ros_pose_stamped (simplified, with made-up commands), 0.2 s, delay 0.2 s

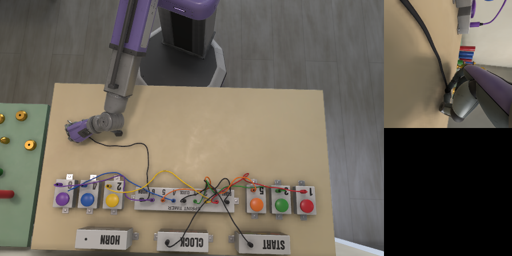R 640 -137 3, -25 -71 -66, 94 -34 1, 0, tips 17 33 104, 19 59 104, 6 36 87, -8 31 78, -18 32 70. Base. Camera 711 386 1120, -21 -9 -97, -38 92 0
pose: {position: {x: 0.6404, y: -0.1370, z: 0.0027}, orientation: {x: 0.745, y: 0.523, z: -0.337, w: 0.240}}
gripper: {position: 0.0000}
thumb: {thumb_x: 0.0173, thumb_y: 0.0325, thumb_z: 0.1045}
index: {index_x: 0.0188, index_y: 0.0586, index_z: 0.1041}
middle: {middle_x: 0.0061, middle_y: 0.0363, middle_z: 0.0867}
ring: {ring_x: -0.0084, ring_y: 0.0315, ring_z: 0.0785}
little: {little_x: -0.0178, little_y: 0.0319, little_z: 0.0702}
base: {forward: 0.0000, left: 0.0000, turn_left: 0.000}

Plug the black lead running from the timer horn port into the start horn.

pose: {position: {x: 0.6421, y: -0.1360, z: 0.0151}, orientation: {x: 0.745, y: 0.523, z: -0.337, w: 0.240}}
gripper: {position: 0.0002}
thumb: {thumb_x: 0.0198, thumb_y: 0.0540, thumb_z: 0.0916}
index: {index_x: 0.0233, index_y: 0.0398, index_z: 0.0894}
middle: {middle_x: 0.0062, middle_y: 0.0340, middle_z: 0.0813}
ring: {ring_x: -0.0084, ring_y: 0.0305, ring_z: 0.0745}
little: {little_x: -0.0157, little_y: 0.0309, little_z: 0.0656}
base: {forward: 0.0002, left: -0.0001, turn_left: 0.000}
